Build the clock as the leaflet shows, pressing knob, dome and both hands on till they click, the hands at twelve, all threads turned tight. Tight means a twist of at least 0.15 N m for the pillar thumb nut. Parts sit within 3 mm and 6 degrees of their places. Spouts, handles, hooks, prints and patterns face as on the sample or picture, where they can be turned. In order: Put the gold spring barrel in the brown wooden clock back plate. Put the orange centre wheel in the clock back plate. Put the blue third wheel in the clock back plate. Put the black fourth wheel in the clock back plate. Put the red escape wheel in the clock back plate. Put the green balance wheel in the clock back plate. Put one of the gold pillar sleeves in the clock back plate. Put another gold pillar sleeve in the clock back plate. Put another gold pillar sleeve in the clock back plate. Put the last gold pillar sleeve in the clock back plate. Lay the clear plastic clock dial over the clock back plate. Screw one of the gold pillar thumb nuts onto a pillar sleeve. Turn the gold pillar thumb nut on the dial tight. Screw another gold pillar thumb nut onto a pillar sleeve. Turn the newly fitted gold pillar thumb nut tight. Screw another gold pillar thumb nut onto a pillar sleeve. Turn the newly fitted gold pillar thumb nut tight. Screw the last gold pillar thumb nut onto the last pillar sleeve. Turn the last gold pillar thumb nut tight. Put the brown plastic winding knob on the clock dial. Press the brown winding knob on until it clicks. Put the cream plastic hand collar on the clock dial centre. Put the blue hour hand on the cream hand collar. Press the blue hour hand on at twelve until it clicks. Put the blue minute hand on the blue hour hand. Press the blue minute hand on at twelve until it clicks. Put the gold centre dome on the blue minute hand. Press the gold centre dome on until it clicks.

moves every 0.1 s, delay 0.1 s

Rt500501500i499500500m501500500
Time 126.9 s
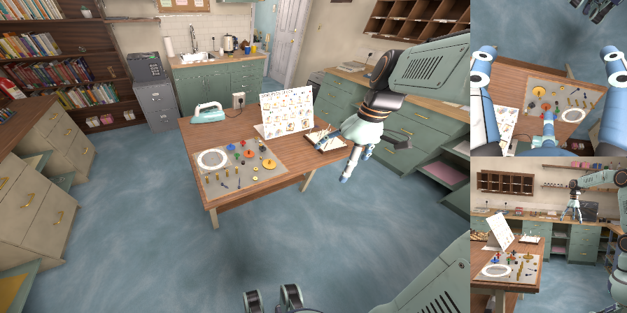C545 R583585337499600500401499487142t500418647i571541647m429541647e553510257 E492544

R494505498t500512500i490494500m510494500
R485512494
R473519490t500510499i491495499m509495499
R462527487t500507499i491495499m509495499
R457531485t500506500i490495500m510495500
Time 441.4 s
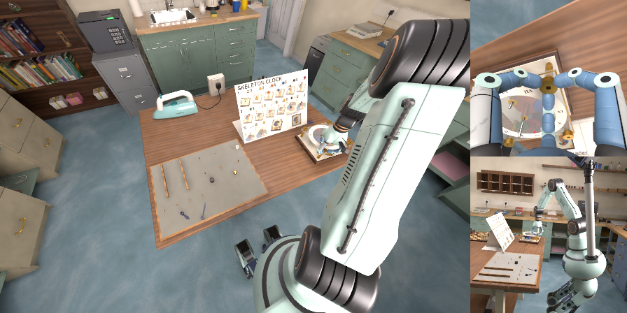C556 R605647363500600500418500557019t500481631i515507632m485508631e568526310 E476555

R500500500501557500500
R500500500500557500500
R500500500500558500500
R500500500500557500500
R500500500501556500500
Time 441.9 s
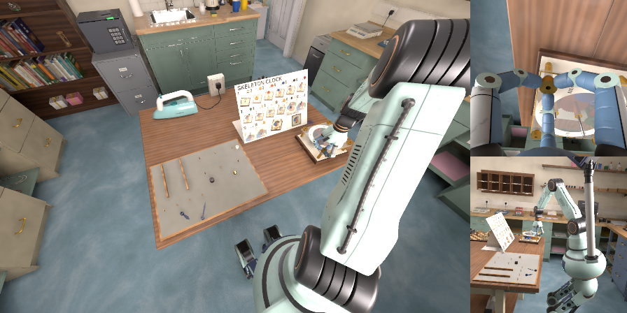C556 R605647363500600500512500599019t500481632i515508632m484508632e568526310 E476555

R500500500501558500500
R500500500500557500500
R500500500500557500500
R499500500500557499500
R499500500501557499500
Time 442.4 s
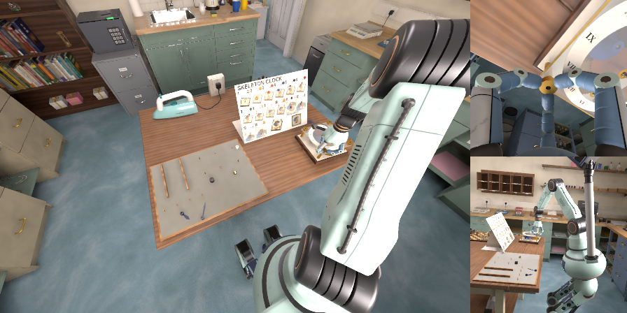C556 R605647363500600500593500537019t500481632i515508632m484508632e568526310 E476555

R500500500501558500500
R500500500500557500500
R500500500500557500500
R499500500501556499500
R499500500501557499500
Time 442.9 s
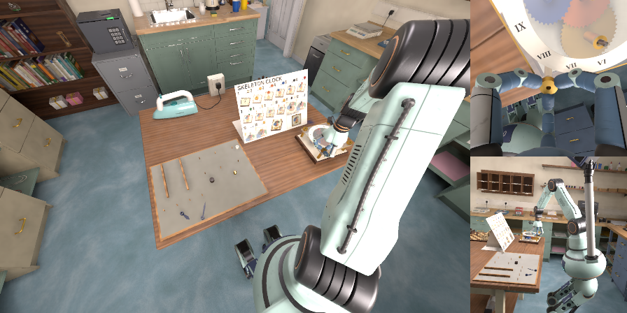C556 R605647363500600500576500435019t500482632i515508632m484508632e568526310 E476555

R499500500500557500500
R500500500500558500500
R500500500500559500500
R500500500501553500500
R500500500500534499500
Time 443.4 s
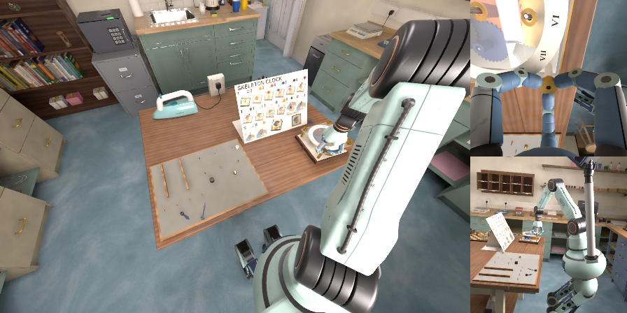C556 R605647363499600500479500402019t500482632i515508632m485508632e569526310 E476555

hold
R499500500500502500500
Rt500502500i496498498m503498498
R500500500
Rt500502499
R500500500500497500500t500501499i499500499m501499499
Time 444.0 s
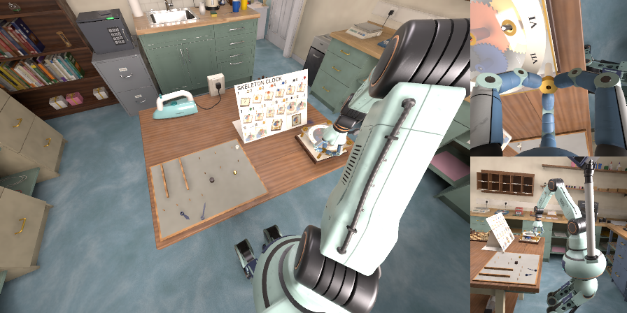C556 R605647363500600500460500408020t500481632i516508632m484508632e568526310 E476555

R500500500500492500500t500499500i501501500m499500500
R500500500500479500500t500497500i503502500m497502500
R500500500499464500500
R500500500499453500500
R500501500500447500500
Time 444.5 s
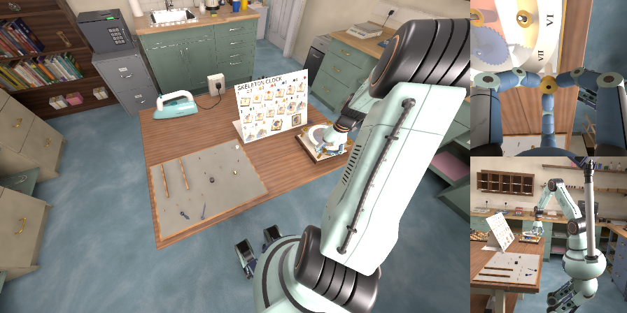C556 R605646363500600500500500400026t500478632i518510632m482510632e568526310 E476555

R500500500500446501500i501501500m499501500
R500500500500445501500
R500500500500445500500
R500500500500445500500
R500500500499444500500
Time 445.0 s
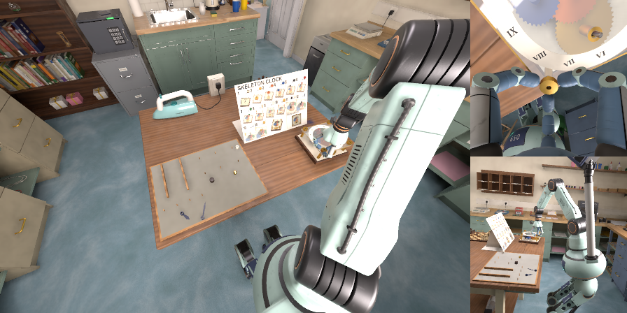C556 R605647363500600500580500440028t500478632i519511632m481511632e568526309 E476555

R500500500499445500500
R500500500500445501500
R500500500500445501500m500501501
R500500500500444500500
R500500500500445500500
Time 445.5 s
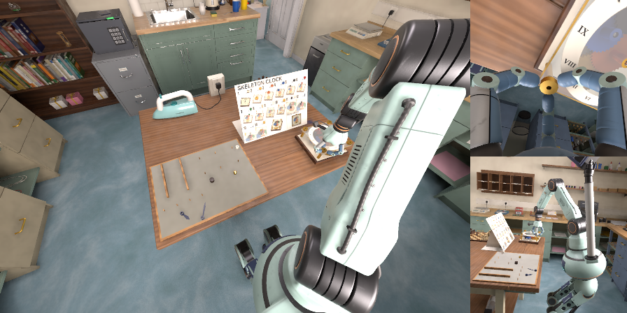C556 R605647363500600500592500540028t500478632i519511632m481511632e568526310 E476555

R500500500499444500500
R500500500499445500500
R500500500500444500500
R500500500500444501500
R500500500499445500500
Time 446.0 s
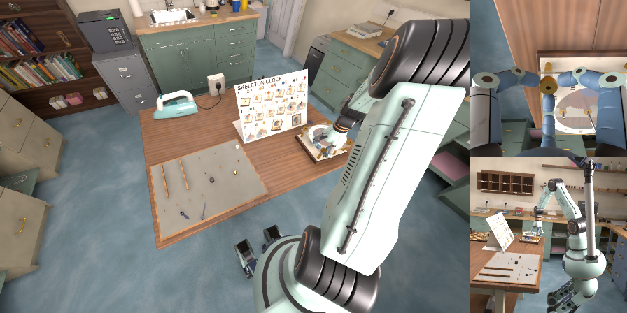C556 R605647363500600500511500599028t500478632i519511632m480512633e568526309 E476555

R500500500499445500500
R500500500500445500500
R500500500500444500500
R500500500499445500500
R500500500499444500500
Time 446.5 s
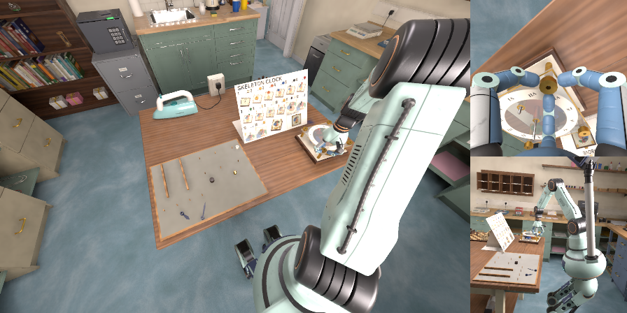C556 R605647363500600500420500559028t500478632i519511632m480512633e568526309 E476555

R500500500500444501500
R500500500500444501500
R500500500500444500500
R500500500500449500500
R500500500500469500500
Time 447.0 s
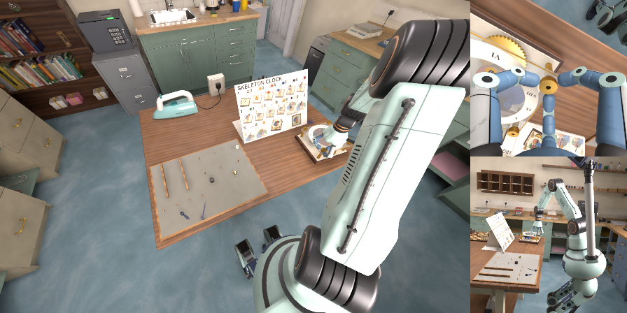C556 R605647363500600500409500458028t500478632i519511632m480512633e568526310 E476555

R500500500500488500500
hold
hold
R500500500500502500500t500505501i496498501m505497500
R500500500500504500500
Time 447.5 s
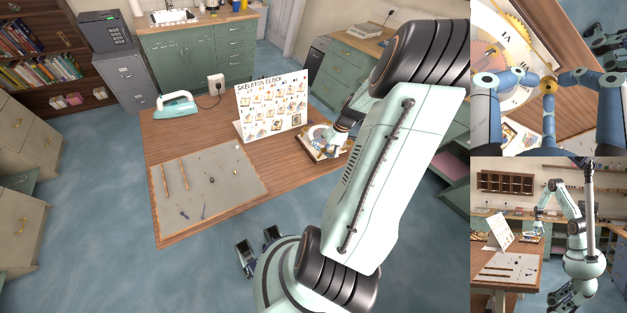C556 R605647363500600500424500435028t500478632i519511632m480512633e568526310 E476555

R500500500500508500500t500504500i496498500
R500500500500514500500t500499500i495497500m505497500
R500500500500532500500t500501498i497499498m503498498
R500500500500549499500t500504497i495498496m505496496
R501501500500556499500t500506496i493497494m507495494
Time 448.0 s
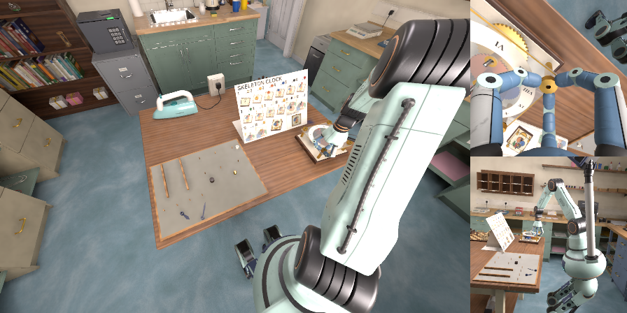C556 R605646363500600500409500459020t500481633i516508634m485509634e568526310 E476555

R500500500501558500500i493497495
R500499499501558500500
R500499499500559500500t500505498m506495496
R500500499500558500500
R500500499500559500500
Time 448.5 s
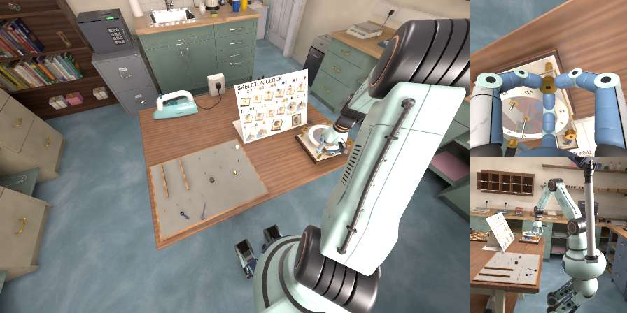C556 R605647363500600500420500560019t500482632i515509632m485509632e568526309 E476555

R500499499500558500500
R500500500500558500500
R499500500501559500500
R499499499501558499500
R500500499500558500500
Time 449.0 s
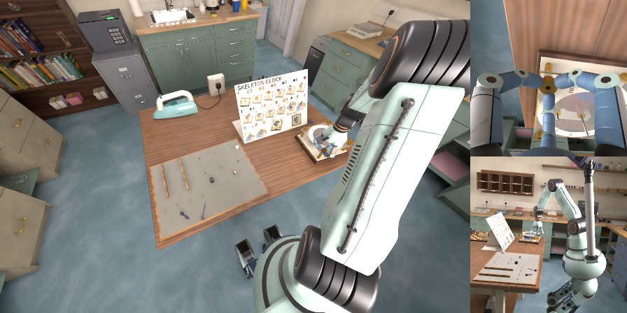C556 R605647363500600500518500598019t500482632i515509632m485509633e568526310 E476555

R499500500500558500500
R499499500500559500500
R499500500501558499500t500504498i495495497m507494495
R499500500501558499500
R499499500501559500500
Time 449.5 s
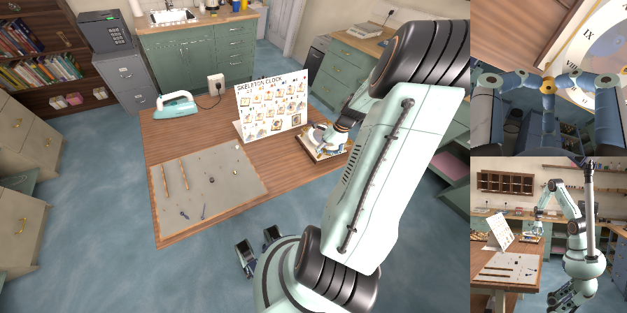C556 R605647363500600500595500530019t500482632i515509632m485509633e568526310 E476555

R499500500500559500500
R499500500500558500500
R500500501500559499500
R500500501500559499500
R500500501501558499500
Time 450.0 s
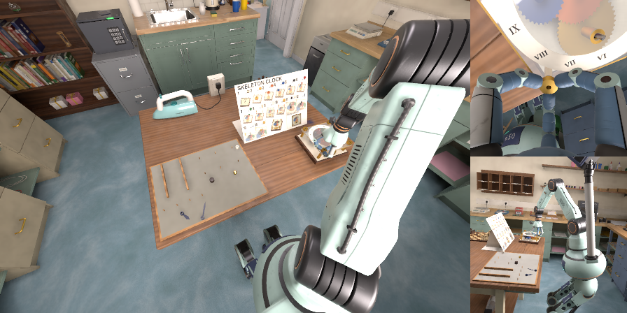C556 R605647363500600500569500428019t500482632i516508632m485509633e569526310 E476555

R500500500501557500500i493497496
R500500500500558500500
R500500501500554500500
R500500501500534500500
R500500500500512500500
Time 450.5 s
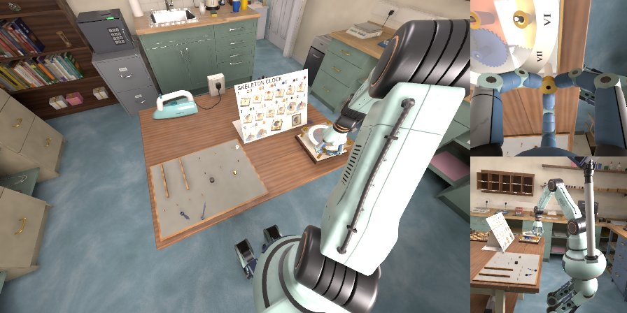C556 R605647363500600500470500405019t500482632i515509632m485509633e569526310 E476555

hold
hold
R500500500500497500500t500502499i497498498m503497498
R500500500500492500500t500500499i499500500m501500500
R500500500500479500500t500498500i502501500m498501500
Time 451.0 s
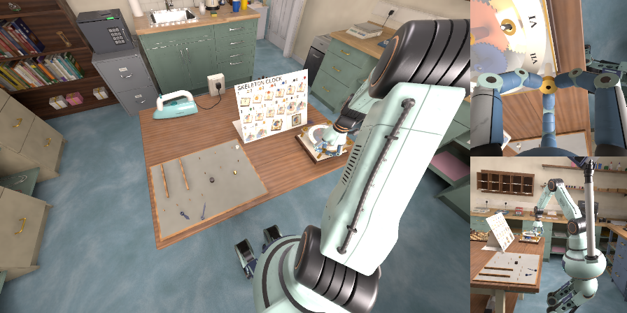C556 R605647363500600500463500407019t500482632i516509633m485509633e568526310 E476555

R500500500500465500500t500496500i504502500m496502500
R500500500499453500500
R500500500499447500500
R500500500500446500500m499501500
R500500500500446501500
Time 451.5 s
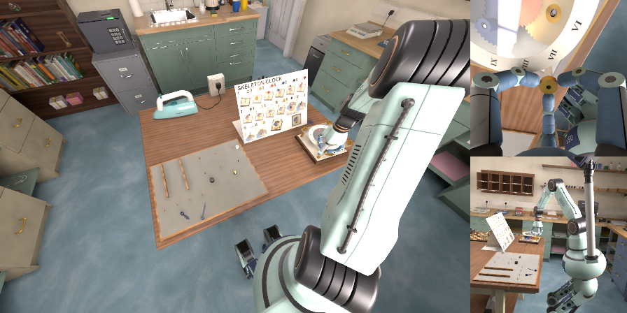C556 R605647363500600500530500405028t500478632i519511633m481511633e568526310 E476555

R500500500500444501500
R500500500500443500500
R500500500500444500500
R500500500499444500500
R500500500499444500500
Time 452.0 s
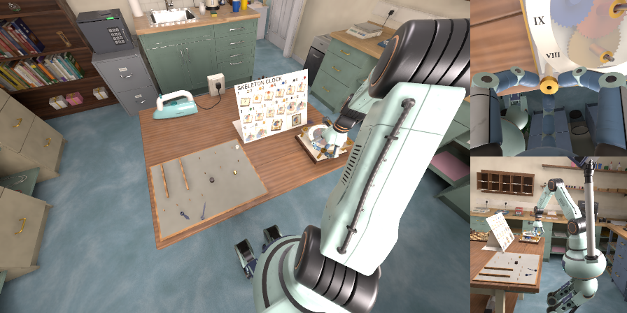C556 R605647363500600500599500488028t500477632i520511633m481511633e568526310 E476555

R500500500500445501500
R500500500500445501500
R500500500500445500500
R500500500500444500500
R500500500499445500500
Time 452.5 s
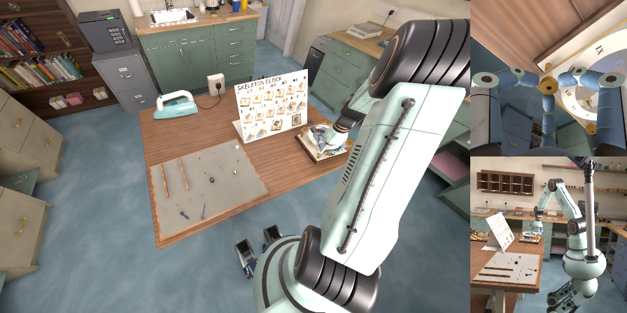C556 R605647363500600500568500574028t500477632i520511633m481511633e568526310 E476555

R500500500499444500500
R500500500500445500500
R500500500500444500500
R500500500499444500500
R500500500499445500500
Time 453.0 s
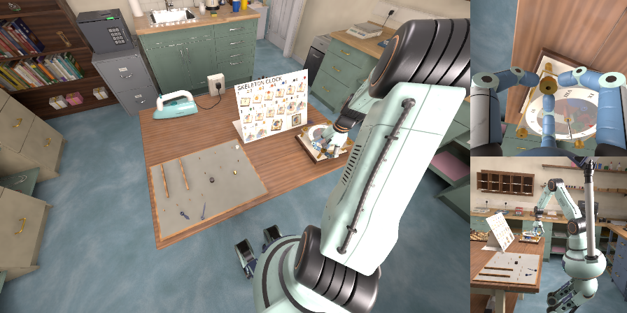C556 R605647363500600500470500595028t500477632i520511633m481511633e568526310 E476555

R500500500500444501500
R500500500500445501500
R500500500500445500500
R500500500500444500500
R500500500499444500500
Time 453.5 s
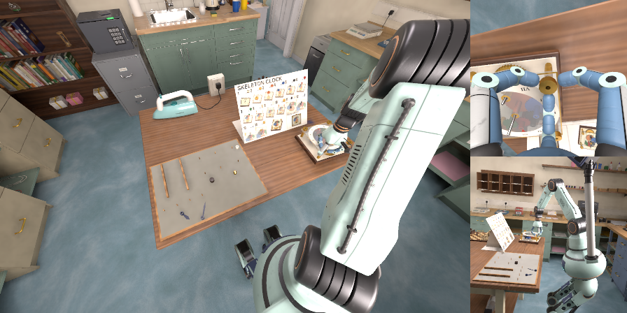C556 R605647363500600500402499522028t500477632i520511633m481511633e568526310 E476555

R500500500499445500500
R500500500500448500500
R500500500501467500500
R500500500500489500500
hold
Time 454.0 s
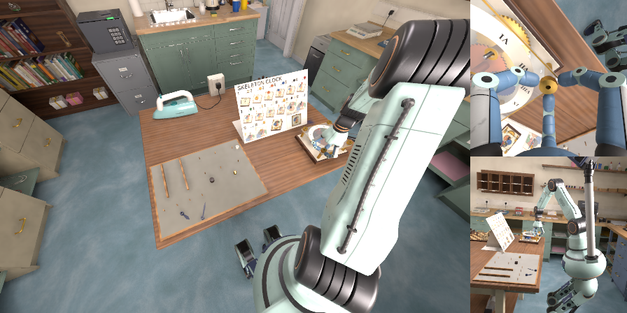C556 R605647363500600500423500436028t500478632i520511633m481511633e568526310 E476555

hold
R500500500500502500500t500505500i495498500m505497500
R500500500500504500500
R500500500500508500500t500505500i495497500
R500500500500515500500t500499500i500499500m505497500
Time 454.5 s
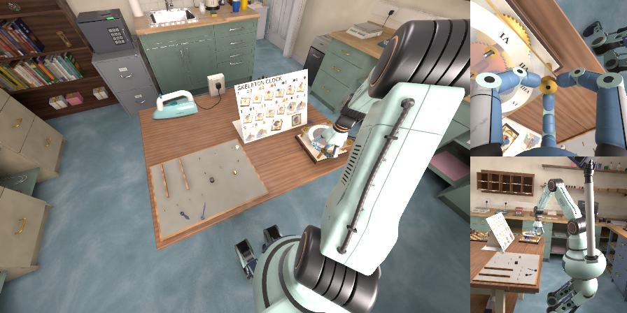C556 R605647363500600500422500437022t500481633i517510633m484509633e568526310 E476555

R500500500501532500500t500501499i497498498m503498498
R500500500501549499500t500503497i494497496m505496496
R501500500500557499500t500504497
R501500500500558500500t500504497i494497496m505495495
R501500500500558500500t500504498i494497496
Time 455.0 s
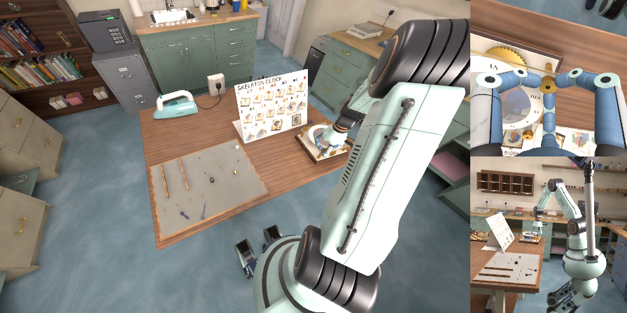C556 R605647363500600500400500500019t500481632i515509632m486509633e568526310 E476555

R500500499500558500500m506494495
R500499499501558500500t500504498
R500499499501559500500
R500499499500558500500
R500499499500558500500
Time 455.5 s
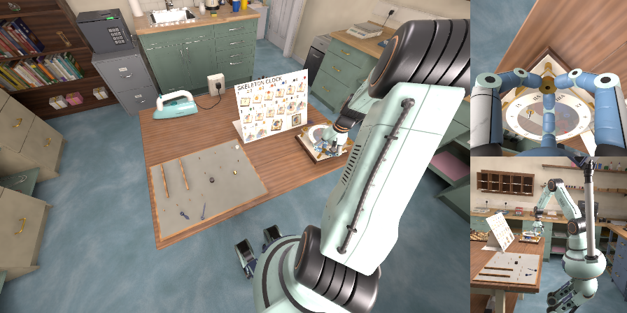C556 R605647363500600500454500589019t500481632i515509632m486509633e568526310 E476555

R500499499500559500500
R500499499500558500500
R500499499500557500500
R499499499501558499500
R499499499501558499500
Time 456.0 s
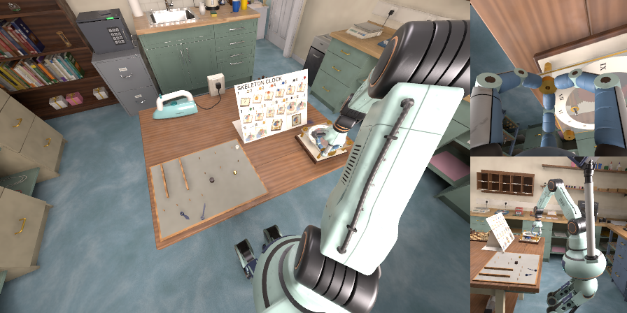C556 R605647363500600500559501581019t500481632i515509632m486509633e569527310 E476555

R499499499501558500500
R499499499500559500500
R499499499500559500500
R499500500500558500500m506493495
R499499500501557500500
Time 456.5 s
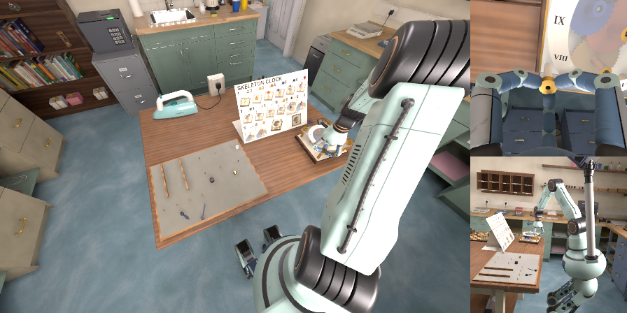C556 R605647363500600500599500485019t500482632i515509632m486509633e569526310 E476555

R499499500501559499500
R499499500500559499500
R499499501500558500500
R499499501500558500500
R499499501500558499500
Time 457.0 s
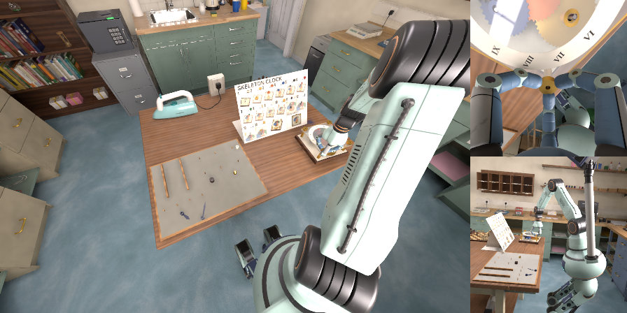C556 R605647363500600500532500405019t500482632i515509632m486509632e569526310 E476555

R499499501500554499500
R500499501501533500500
R500499501501513500500
hold
hold
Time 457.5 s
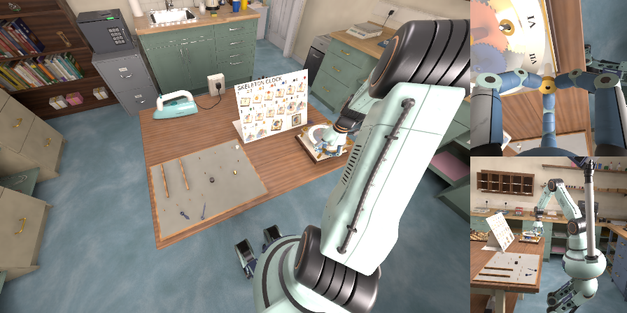C555 R605647363500600500460500409019t500481632i515509632m486509632e569526310 E476555

R500499501500496500500t500503498i496497497m504495496
R500499501500491500500t500501499i499499499m501498499
R500499501500478500500t500499500i501500500m499501500
R500499501499464500500t500497500i503501500m497502500
R500500501499453500500t500496500i503501500
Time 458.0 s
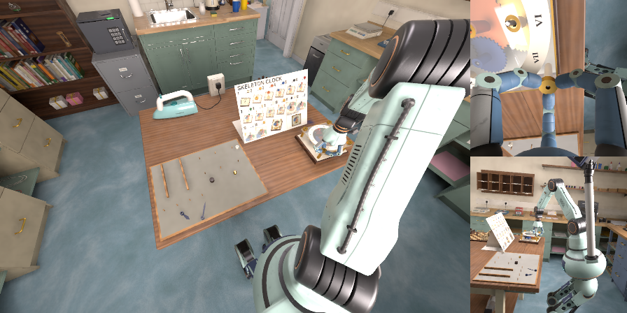C556 R605647363500600500475500403021t500481632i516510632m485509633e568526310 E476555

R500500500500447500500
R500500500500445500500t500499500m498501500
R500500500500444500500m498501500
R500500500499444501500i501500500
R500500499499444501500
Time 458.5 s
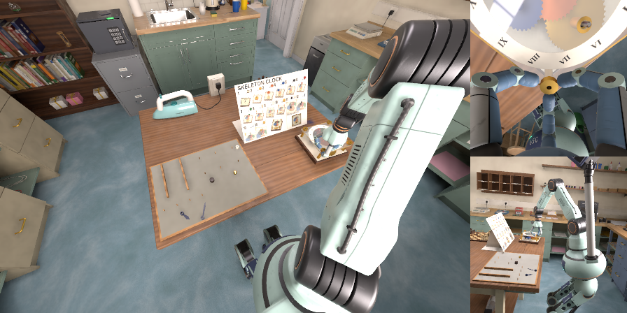C556 R605647363500600500566500425027t500477632i518511632m482511633e568526310 E476555

R500500500500444500500
R500500500500445500500
R500500500500444500500
R500500500499444501500
R500500500499444501500
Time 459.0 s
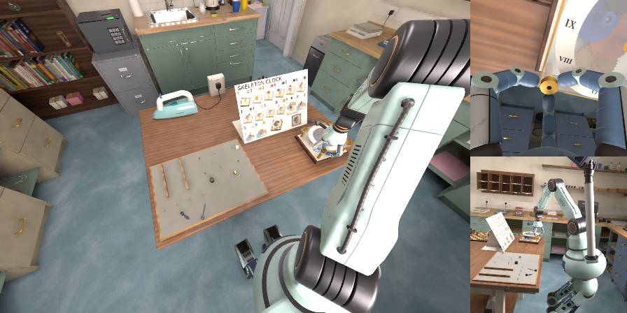C556 R605647363500600500598500519028t500477632i519511632m481511633e568526310 E476555

R500500500500445500500
R500500500500444500500
R500500500499444500500
R500500500499445500500
R500500500500444501500
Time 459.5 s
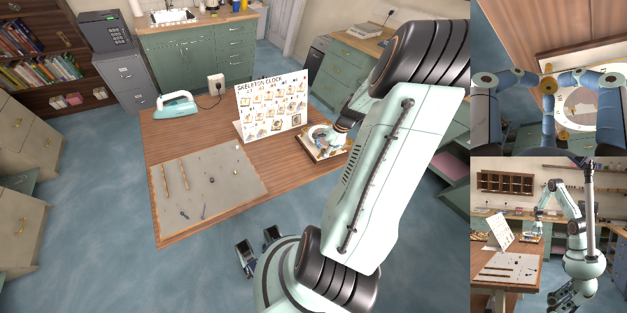C556 R605647363500600500532500595028t500477632i519511633m481511633e568526310 E476555

R500500500500444501500
R500500500500445500500
R500500500500444500500
R500500500499444500500
R500500500499445500500
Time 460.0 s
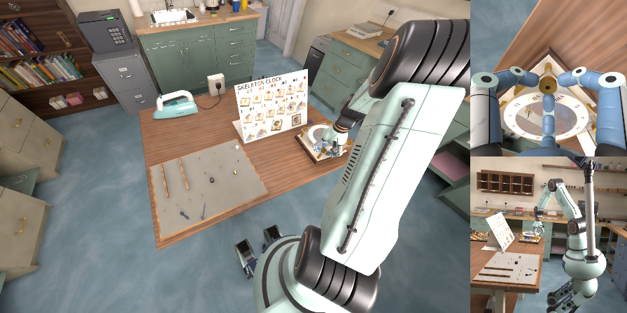C556 R605647363500600500433499574028t500477632i519511633m481511633e569526310 E476555

R500500500500444500500
R500500500500444500500
R500500500500444500500
R500500500500444500500
R500500500499449500500
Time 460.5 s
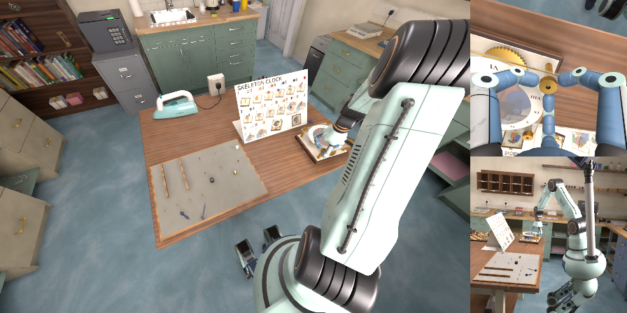C556 R605647363500600500402500479028t500477632i519511633m481511633e568526310 E476555

R500500500499467500500
hold
hold
hold
R500500500500502500500t500505501i496498500m504497500
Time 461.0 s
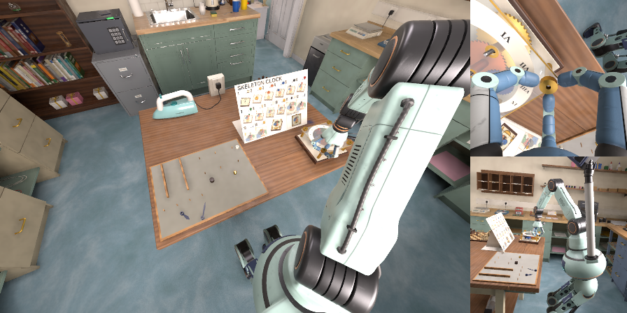C556 R605647363500600500424500435028t500477632i519511633m481511633e568526310 E476555

R500500500500504500500
R500500500500508500500t500505500i496498500m504497500
R500500500501515500500t500499500i500500499m505498500
R500500500501532500500t500500499i498499499m502499499
R500500500500548500500t500503498i495498497m504498497
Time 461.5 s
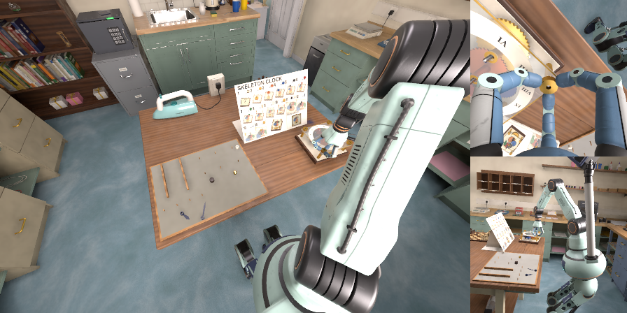C556 R605647363500600500416500446021t500481633i517509633m485509633e568526310 E476555

R500500500500556500500t500506497i492496496m505495495
R500500500500558500500t500506497m506494495
R500500500500559500500t500505497
R501500500500558500500
R501500499500558499500
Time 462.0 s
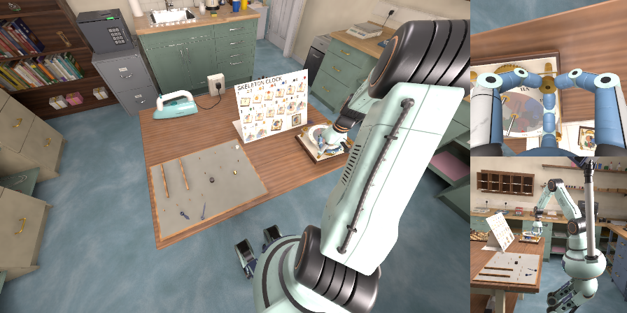C556 R605647363500600500409500542019t500482632i515509632m486509632e569526310 E476555

R500500499500557499500
R500500499501559500500
R500500499501558500500
R500500499500559500500
R500500499500558500500i495495497m505493495
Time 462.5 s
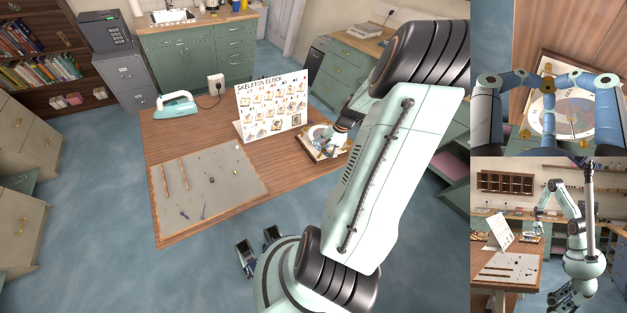C556 R605647363500600500496500600019t500482632i515509632m486510632e568526310 E476555

R500500499500559500500
R499500499500558500500
R499500499501558499500
R499500499501558499500
R499500499500558500500
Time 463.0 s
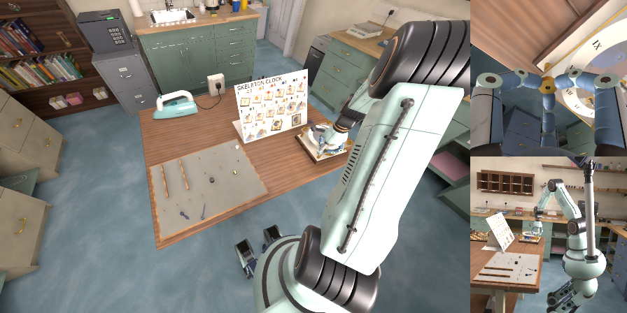C556 R605647363500600500587500549019t500482632i515509632m485509632e568526310 E476555

R499500500500557500500
R499500500500559500500
R498500500501559500500
R499500500501558499500
R499500500500558499500
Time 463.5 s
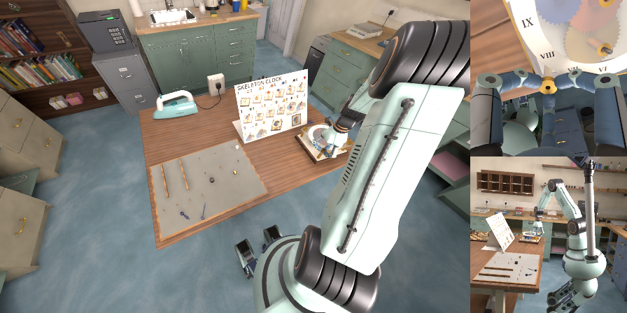C556 R605647363500600500584500445019t500482632i515509632m485509632e569526310 E476555

R499500501500558500500
R499500501500559500500
R499500501500558500500
R499500501500553499500
R500500501500533499500
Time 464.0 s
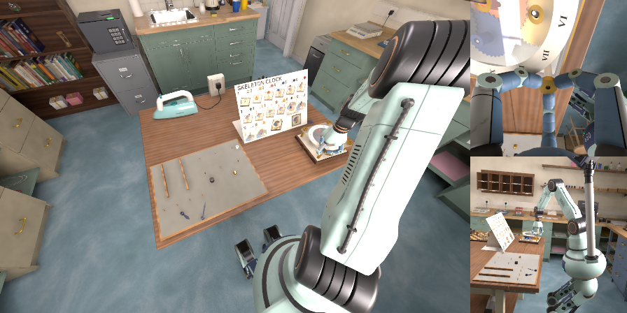C555 R605647363500600500490500401019t500482632i515509632m485509632e569526310 E476555

R500500501500513500500
hold
hold
R500500501500496500500t500503498i497497497m504495496
R500500501500491500500t500501499i499499499m501498499
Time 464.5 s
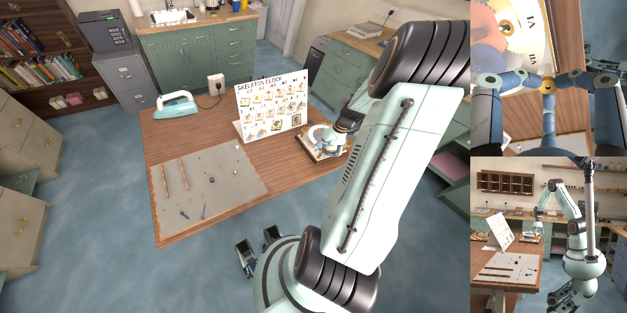C555 R605647363500600500460500408019t500482632i515509632m485509632e569527310 E476555

R500500501500478500500t500499500i501500500m499501500
R500499501500464500500t500497500i503501500m497502500
R500500501500453500500t500496500i503501500m497502500
R500500500500448501500
R500500500500444501500t500499500i502501500m498501500
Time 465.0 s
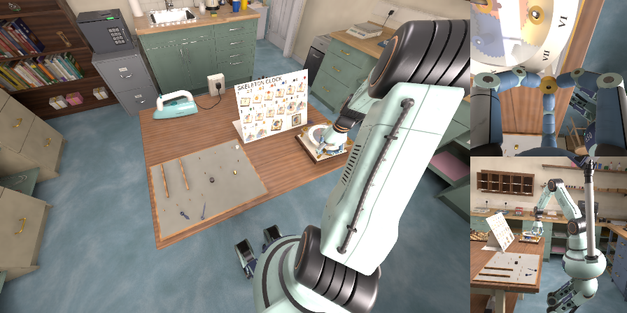C556 R605647363500600500509500400025t500479632i517510632m483510632e568526310 E476555

R500500500500444500500
R500500500500444500500
R500500500499444500500
R500500500499444500500
R500500500500445500500
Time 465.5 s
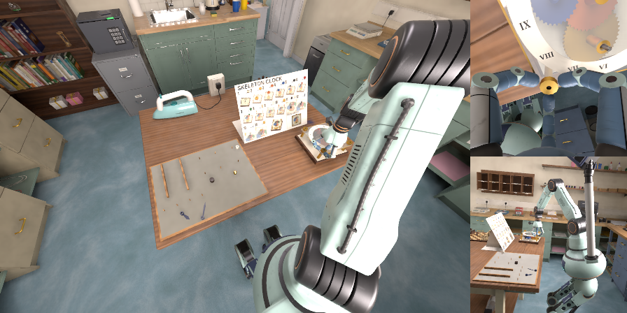C556 R605647363500600500591500459028t500478632i519511632m481511632e569526310 E476555

R500500500500444501500
R500500499499444501500
R500500500499444500500
R500500500500444500500
R500500500500445501500
